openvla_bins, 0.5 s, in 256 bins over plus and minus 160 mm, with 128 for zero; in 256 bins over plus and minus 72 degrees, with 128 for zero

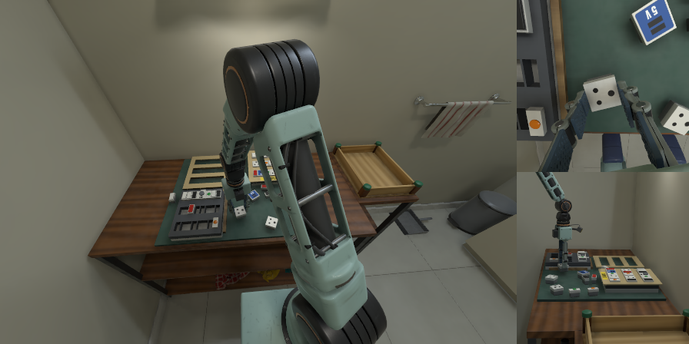R -80 160 741, 1 71 70, 93 -26 25, 43. Base. Camera 709, 0 -71 -70

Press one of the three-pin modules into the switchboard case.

58 100 104 128 95 96 60 128 128 128
